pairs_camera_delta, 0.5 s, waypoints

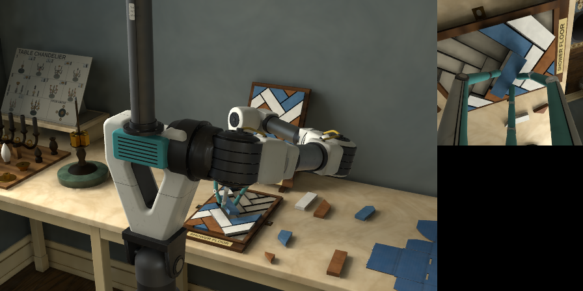R 24 189 1800, -18 93 32, -92 -5 -38, 34, tips 0 -30 199, 15 14 197, -15 14 197. Base. Camera 916, 0 -92 -38

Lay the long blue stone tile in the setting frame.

position x=+0 y=+8 z=+7 rotation rx=-1.6 ry=+0.3 rz=-2.3 grip=-15 thumb thumb_x=+0 thumb_y=+16 thumb_z=-4 index index_x=-7 index_y=-9 index_z=-3 middle middle_x=+7 middle_y=-9 middle_z=-3 | base forward=+0 left=+0 turn_left=+0.0
